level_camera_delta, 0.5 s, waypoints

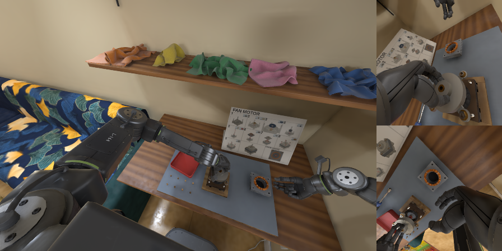R 367 535 197, -89 34 30, 33 94 -11, 35, tips 12 15 104, 20 63 105, 6 63 105, -8 33 55, -18 33 50. L 159 600 276, 0 100 0, -95 0 -32, 29, tips 12 -16 104, 20 -57 105, 5 -58 105, -8 -36 47, -18 -35 43. Base. Camera 753, 0 71 70, 100 0 0

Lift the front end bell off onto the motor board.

R500500500500500500499t500500500i500500500r500500500l500500500 L538478465500501500486t501479495i499509498m500509497r500500500l501501501 B500500500
